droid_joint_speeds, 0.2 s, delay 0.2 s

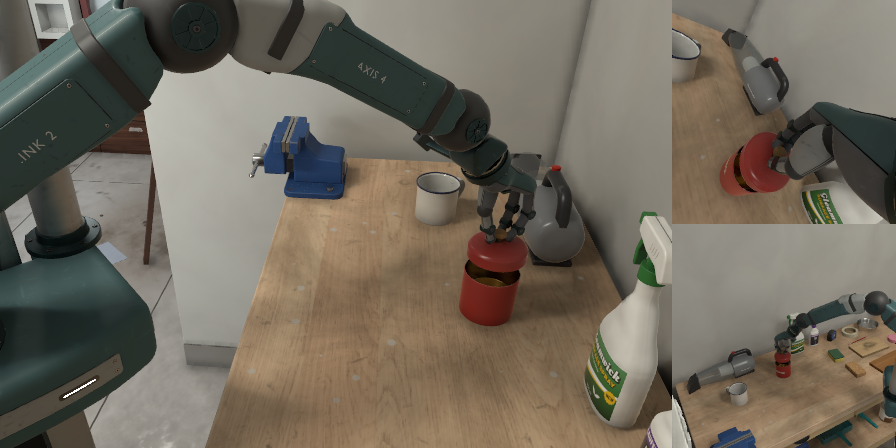R joints -76 51 71 20 0, 221 709 950, 0 2 -100, 24 97 2, 12, tips 15 29 124, 23 55 126, 6 57 125. Torso joints 643. Camera 633 34 1434, -65 55 -53, 64 77 1

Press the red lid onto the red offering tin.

[0.01, 0.02, -0.01, 0.00, -0.01, 1.00, 0.000, 0.000, 0.000, 0.000, 0.000, 0.000, 0.000, 0.000, 0.000, 0.000]
